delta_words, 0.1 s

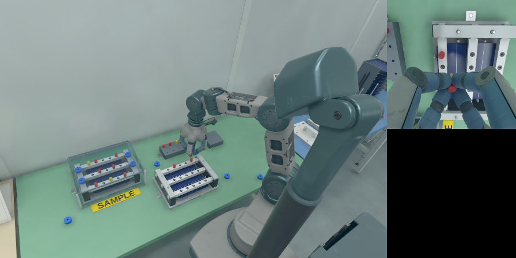R 66 763 758, -1 100 1, -25 1 -97, 8, tips 0 -13 157, 14 0 157, 0 14 158, -13 0 157. Base. Camera 921, 6 64 76, 100 -10 0

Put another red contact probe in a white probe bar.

R right 12 down 20 near 35 tipnear 1 close 8t500504498i493500496m500492495r507500496 B500500500
